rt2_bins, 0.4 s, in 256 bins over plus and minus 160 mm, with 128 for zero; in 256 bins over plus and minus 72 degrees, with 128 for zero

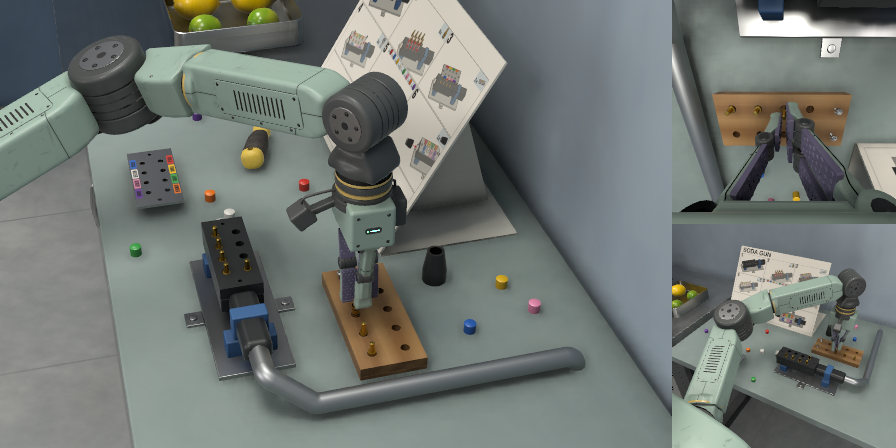R 794 -126 53, 0 0 -100, -2 100 0, 5. Camera 521 -1103 905, 19 78 -60, 97 -24 0

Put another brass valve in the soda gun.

0 100 148 162 128 128 128 255
